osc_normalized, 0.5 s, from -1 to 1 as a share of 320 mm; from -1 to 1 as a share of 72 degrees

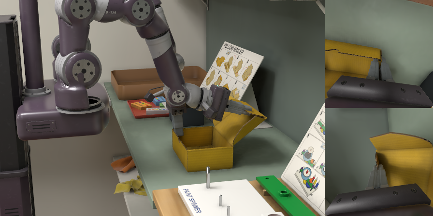R 552 -136 159, 95 -3 -30, -30 1 -95, 3. L 380 24 58, 7 0 -100, 3 100 0, 9. Base. Camera -5 -1613 584, 19 95 -26, 98 -21 -2

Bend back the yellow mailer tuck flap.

[-0.122, 0.001, 0.180, 0.011, 0.335, -0.004, 0.90, -0.001, 0.000, 0.000, 0.002, 0.000, 0.000, 0.83, 0.000, 0.000, 0.000]
